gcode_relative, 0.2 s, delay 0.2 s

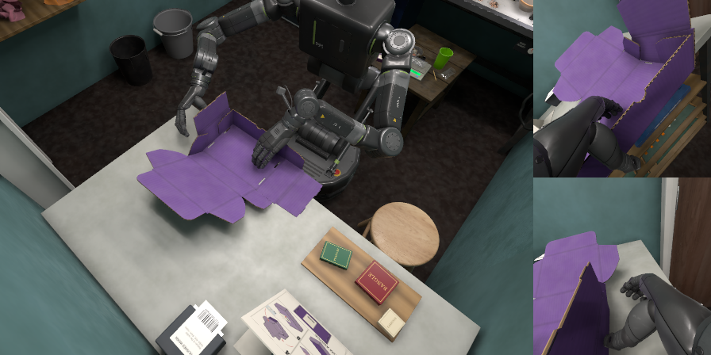R 644 -160 915, 33 68 -65, 91 -42 2, 80, tips 16 -4 124, 21 91 126, 4 91 126, -13 91 122, -27 89 109. L 557 67 874, 5 -1 -100, -94 34 -6, 90, tips 16 4 124, 21 -101 125, 4 -101 125, -13 -102 122, -28 -101 104. Base. Camera 1083 430 1804, -41 -29 -86, -61 80 2

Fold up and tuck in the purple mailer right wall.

T1 G91 G1 X12.9 Y-0.1 Z-2.4 A0.5 B0.1 C0.7 S96.0
T1 M100 (thumb) -0.2 -2.8 -0.4
T1 M100 (index) 0.1 4.4 -0.4
T1 M100 (middle) 0.0 3.9 0.1
T1 M100 (ring) 0.0 3.9 0.1
T1 M100 (little) -0.3 2.3 -1.4
T2 G91 G1 X0.3 Y0.1 Z-0.2 A0.0 B0.0 C0.0 S75.3
